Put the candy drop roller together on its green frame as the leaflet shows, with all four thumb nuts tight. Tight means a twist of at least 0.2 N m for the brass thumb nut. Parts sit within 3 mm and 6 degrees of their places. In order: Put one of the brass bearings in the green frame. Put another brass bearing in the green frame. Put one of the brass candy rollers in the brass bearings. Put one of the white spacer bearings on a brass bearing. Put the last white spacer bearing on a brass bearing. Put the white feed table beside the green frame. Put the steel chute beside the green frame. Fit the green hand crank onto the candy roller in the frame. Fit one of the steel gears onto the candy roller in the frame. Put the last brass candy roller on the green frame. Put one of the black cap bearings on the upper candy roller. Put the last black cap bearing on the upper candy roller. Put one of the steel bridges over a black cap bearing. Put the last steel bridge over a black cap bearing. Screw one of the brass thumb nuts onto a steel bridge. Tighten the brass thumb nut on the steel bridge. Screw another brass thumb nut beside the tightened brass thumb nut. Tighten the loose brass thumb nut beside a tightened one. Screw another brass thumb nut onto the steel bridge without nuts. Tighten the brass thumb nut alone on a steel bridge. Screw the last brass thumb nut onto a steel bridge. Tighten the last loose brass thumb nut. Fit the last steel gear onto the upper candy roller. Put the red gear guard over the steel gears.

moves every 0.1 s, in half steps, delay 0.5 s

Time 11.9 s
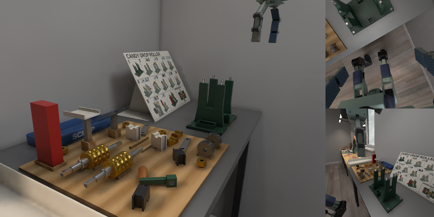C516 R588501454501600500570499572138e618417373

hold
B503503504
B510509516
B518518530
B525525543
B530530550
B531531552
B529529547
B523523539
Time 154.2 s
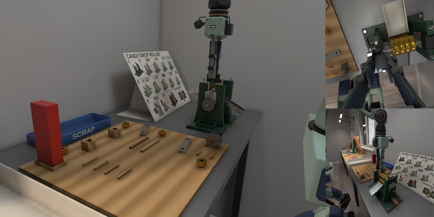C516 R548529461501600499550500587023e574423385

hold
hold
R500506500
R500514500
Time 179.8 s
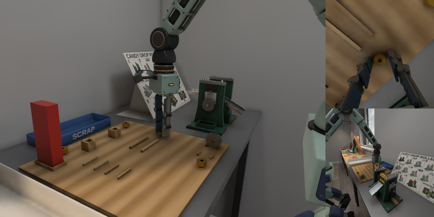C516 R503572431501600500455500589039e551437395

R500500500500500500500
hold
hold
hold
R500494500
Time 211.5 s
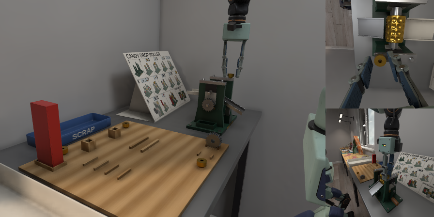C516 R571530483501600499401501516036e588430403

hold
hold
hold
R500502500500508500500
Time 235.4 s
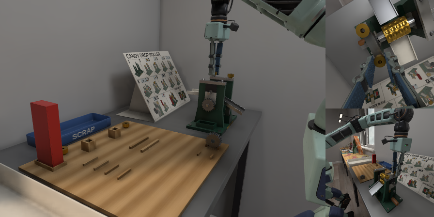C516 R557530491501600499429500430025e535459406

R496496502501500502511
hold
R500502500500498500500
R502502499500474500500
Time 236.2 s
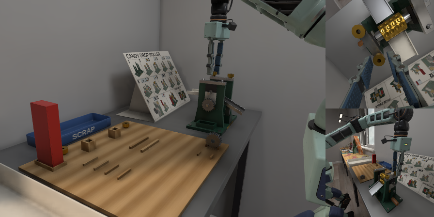C516 R556529491501600500425500434036e535459406

R502500499500388500500e519476497
R502500499500388500500
R500500500500390500500
R500500500500390500500
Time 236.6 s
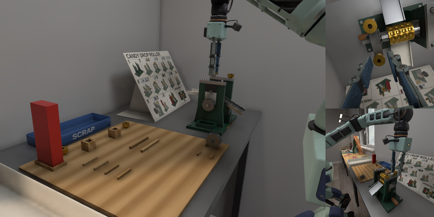C516 R556530491500600500461500408036e537457405

R500500500500388500500e522482499
R500500500500390500500
R500500500500390500500
R500500500500390500500
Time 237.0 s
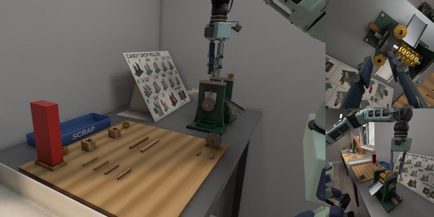C516 R556530491501600500543500410036e541451405

R500500500500390500500
R500500500500390500500e521486500
R502498499502390499500
R500500500500390500500
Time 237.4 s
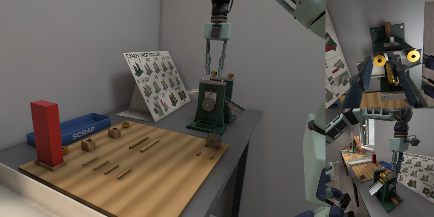C516 R556530491500600500596500472036e547447405

R500500500500390500500
R500500500500390500500
R499500498500388500500
R500500500500390500500e520494503
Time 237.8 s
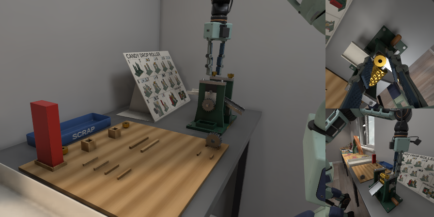C516 R556530491500600500585500552036e553443405

R500500500500390500500
R500500500500390500500
R501500502500390500500
R500500500500414500500
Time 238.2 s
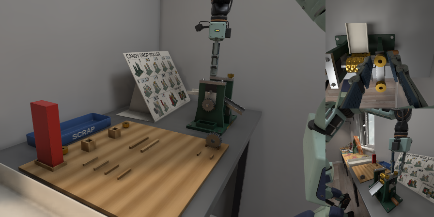C516 R556530491500600500518500598036e559439406

R499500498500460500500
hold
R500500500
R500500500500500500477
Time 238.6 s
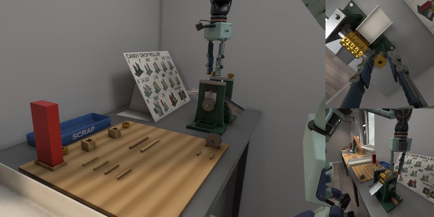C516 R556530491501600500439501580036e564438407

hold
R502502499
hold
hold
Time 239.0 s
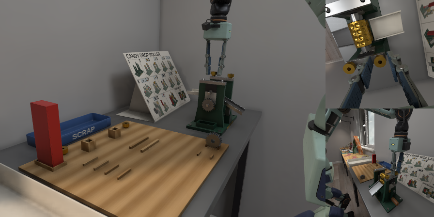C516 R556530491501600500413501550036e567437407

hold
R502502499500526500500
R500500500500570500500
R500500500500600500500e470508496
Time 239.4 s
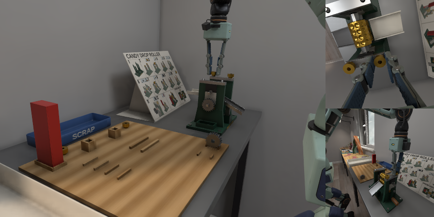C516 R556530491501600500413501550025e567437407

R502500499500612500500
R502500499499612498500
R502500499499612498500
R502500499499610498500
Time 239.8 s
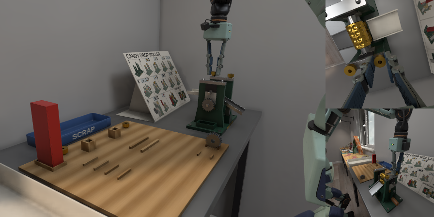C516 R556530491500600500421500562024e567437407

R502500499500610500500e470512496
R503500496500612500500
R503500496500612500500
R501500497497612499500
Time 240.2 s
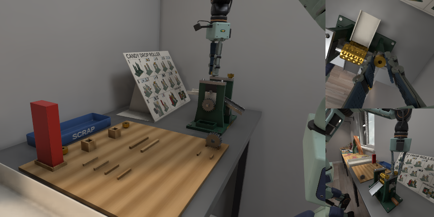C516 R556530491500600500492500600024e561439406

R501500497497612499500e468522499
R500498496500610500500
R500498496500610500500
R500498496500612500500
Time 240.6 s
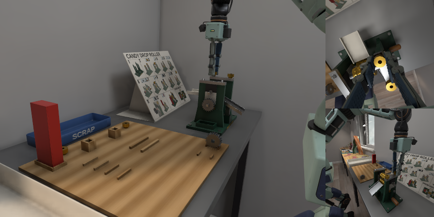C516 R556530492500600501569499573024e555441405

R498498496500612500500e470524500
R498498496500610500500
R498498496501610502500
R496498497501612502500e473524501
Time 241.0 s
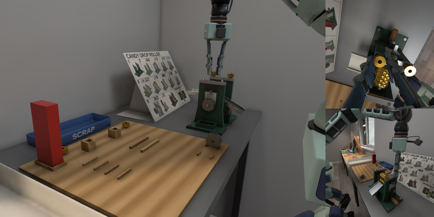C516 R556530492501600501600499498024e549445405

R496498497501612502500
R496498497500610500500
R497498499500610500500e477528504
R497498499500612500500
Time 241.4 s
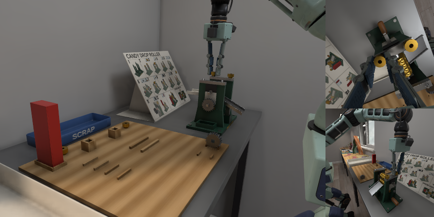C516 R556530491501600500565499424024e544449405

R496498500500612500500e479528503
R496496500501586502500
R496496500501542502500
hold
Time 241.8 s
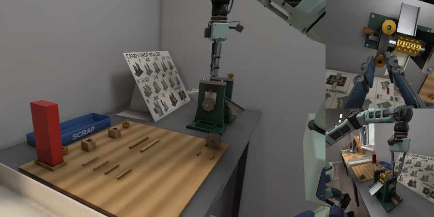C516 R557530491501600500487500401024e539454405

hold
R496496500500498500514
R496496500500498500512
hold
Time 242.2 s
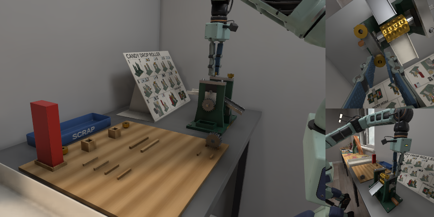C516 R556530491501600500426500433024e535459406

R500500500
R503502501500492500500
R502502499500454500500
R500500500500412500500e512484498
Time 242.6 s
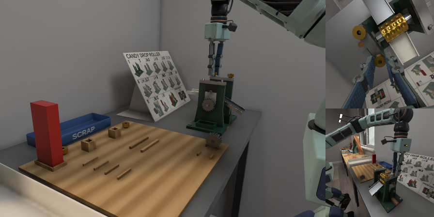C516 R556530491501600500425500434027e534460406

R500498500500392500500
R501500502500390500500
R502500499500390500500e520476498
R500500500500390500500
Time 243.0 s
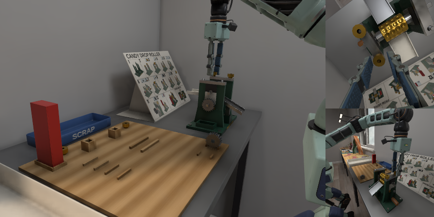C516 R556530491501600500430501429036e535459406

R500500500500390500500
R501498502500388500500
R500498500500390500500e522480499
R499500498500390500500
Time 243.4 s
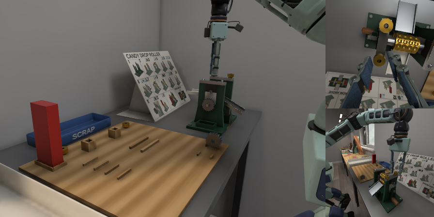C516 R556530491501600500502500400036e538455405

R499502498500390500500
R500500500500390500500
R501500502500390500500e523484501
R500500500500388500500
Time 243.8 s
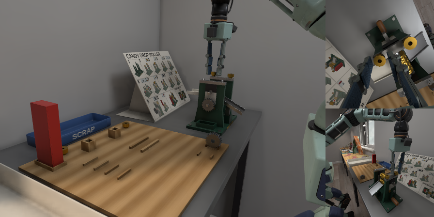C516 R556530491500600500576500435036e544449405

R500500500500390500500
R502498499500390500500
R500498500500390500500
R500500500500390500500e522490502
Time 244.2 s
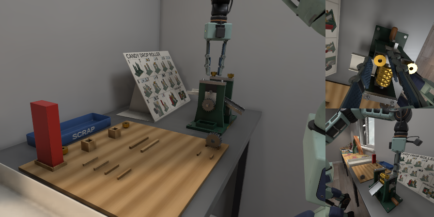C516 R556530491500600500599500513036e549445405

R500500500500390500500
R500500500500390500500
R500500500500390500500
R500500500500390500500
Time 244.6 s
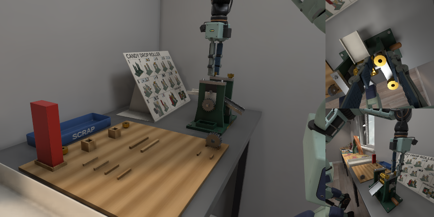C516 R556530491500600500557500582036e555441405

R500500500500388500500e520494503
R500500500500398500500
R500500500500438500500
R502500499500478500500
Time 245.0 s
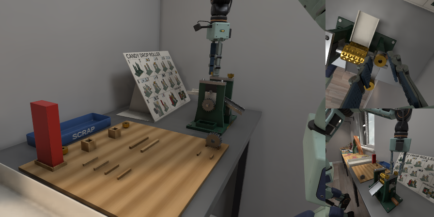C516 R556530491501600500477500597036e561439406

hold
R499500498500500500477
hold
R500502500
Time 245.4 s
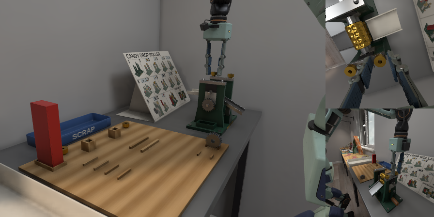C516 R556530491501600500416501554036e566438407

hold
R502502499500508500500
R502502499500546500500
R502502499500588500500
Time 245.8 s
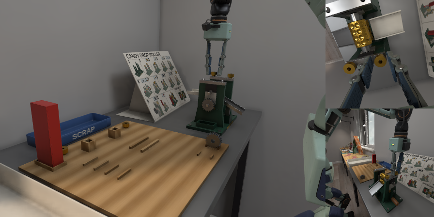C516 R556530491501600500413501550030e566437407

R502502499500608500500
R502500499500612500500e470510496
R502500499500612500500
R502500499499612498500
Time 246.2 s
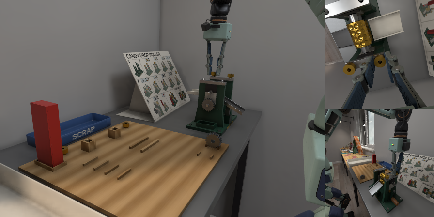C516 R556530491501600500417500556024e566437407

R504500498499614498500
R504500498500614500500
R501500497500612500500e469514497
R501498497500612500500
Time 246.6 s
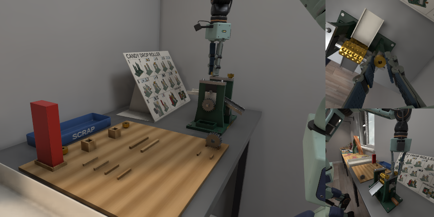C516 R556530491500600501481500598024e562438406

R501498497500612500500
R501498497500610500500e471518498
R499498498500610500500
R499498498500612500500
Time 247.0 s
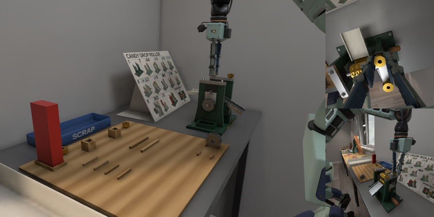C516 R556530492501600500561499579023e557441405

R499498498500612500500e470522498
R498498496500612500500
R498498496500610500500
R498498496501610502500e475524500
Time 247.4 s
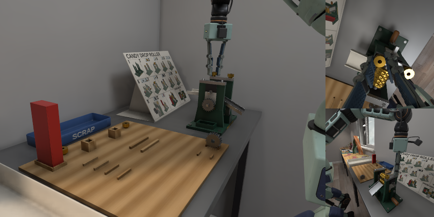C516 R556530492501600500600499508023e550444405

R497498499501612502500
R497498499500612500500
R497498499500610500500e475526500
R497498499500610500500
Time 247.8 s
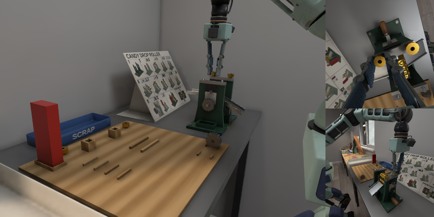C516 R556530491501600500572499431023e544449405

R497498499500608500500
R497496499500602500500e482524501
R497496499500564500500
R497496499502522499500
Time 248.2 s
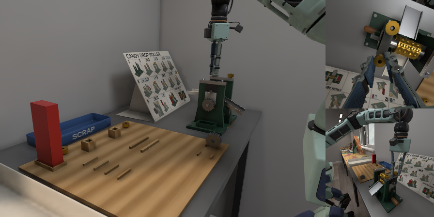C516 R556530491501600500496500400023e539454405

hold
hold
R497496499500498500514
R497496499500498500513
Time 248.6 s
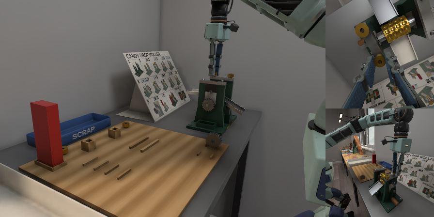C516 R556530491501600499428500431023e535460406

R498498501
hold
R501502502500492500500
R502500499500456500500
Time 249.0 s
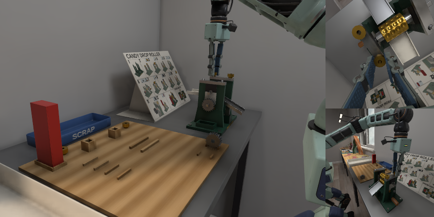C516 R556530491501600500425501434024e534460406

R502500499500418500500e511482496
R502500499500400500500
R500500500500396500500
R500498500500396500500
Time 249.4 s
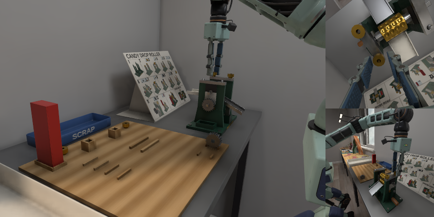C516 R556530491501600500426500433036e534460406

R500500500500396500500e519480497
R500500500500394500500
R500500500500394500500
R500498500500396500500
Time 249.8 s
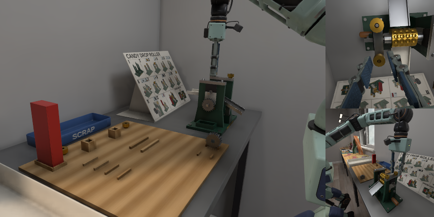C516 R556530491501600500478500403036e537457405

R500500500500396500500e519482501
R500500500500396500500
R500500500499396498500
R502500499500396500500
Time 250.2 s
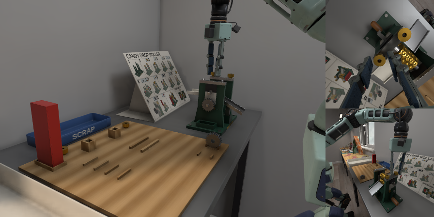C516 R556530491501600500554500416036e541452405

R500500500500396500500
R500500500500394500500e522486502
R498498501500394500500
R500500500500396500500
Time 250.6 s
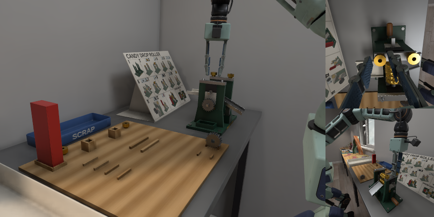C516 R556530491500600500598500479036e546447405

R502500499500396500500
R502500499500398500500
R500500500500396500500e522492502
R500500500500396500500
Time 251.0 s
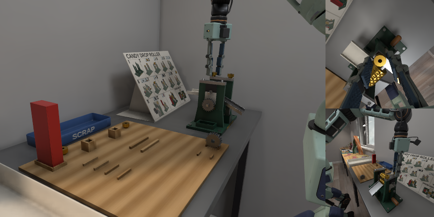C516 R556530491501600500584500554036e552443405

R497500499500396500500
R500500500500396500500
R502500499500396500500
R500500500500396500500e518494504
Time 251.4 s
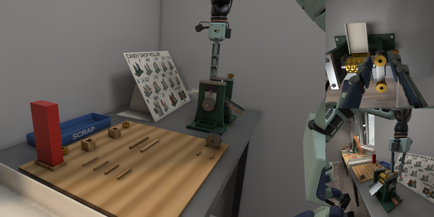C516 R556530491501600500521500598036e558440406

R500500500500396500500
R500500500500396500500
R502500499500402500500
R500500500500440500500
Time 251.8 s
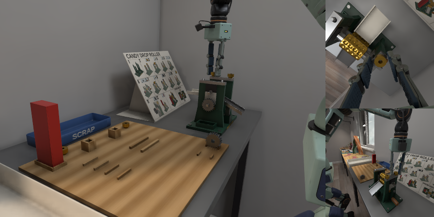C516 R556530491501600500445500584036e563438406

R498500501500478500500
hold
R500500500500500500476
hold
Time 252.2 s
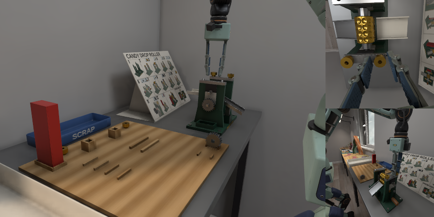C516 R556530491501600500402501521036e568437407

R500502500
hold
R500502500500508500500
R500502500500546500500
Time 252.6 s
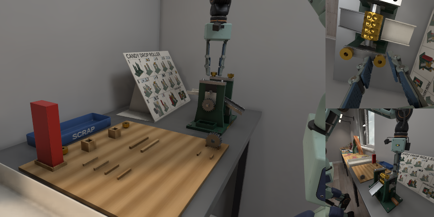C516 R556530491501600500400501502036e570437408

R500502500500586500500
R500502500500604500500e474506494
R500500500500606500500
R502500499500608500500
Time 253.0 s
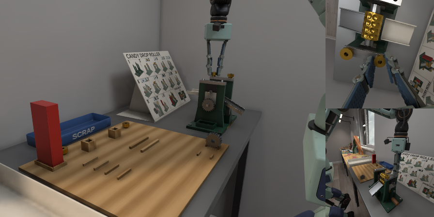C516 R556530491501600500400501503023e570437408

R502500499500606500500
R502500499500606500500e472510495
R502500499500608500500
R502500499500608500500
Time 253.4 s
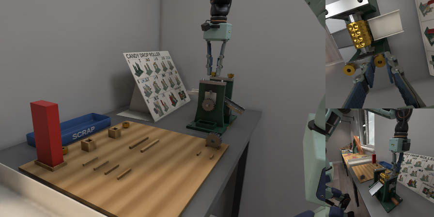C516 R556530491501600500421501561023e566437407

R502500499500606500500
R501500497500606500500
R501500497500608500500e468514495
R501500497500608500500
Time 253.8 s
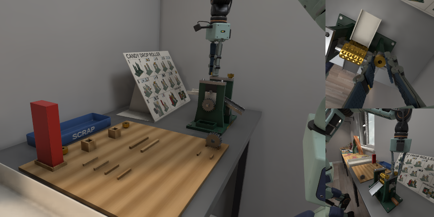C516 R556530491500600500490500599023e561439406

R501500497499606498500
R500500496499608498500
R500498496500608500500
R500498496500606500500e470522498
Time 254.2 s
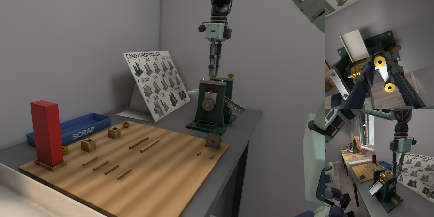C516 R556530492500600500565500576023e556441405

R498498496498608501500
R498498496498608501500
R498498496500606500500
R496498497500606500500e472524499
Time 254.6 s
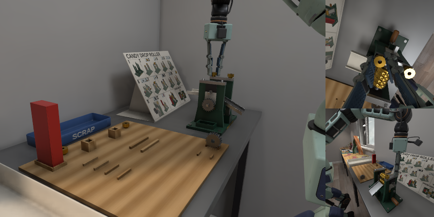C516 R556530492501600500600499505023e550444405

R496498497500606500500
R496498497501606502500
R496498497501604502500e478524501
R495498498501586502500
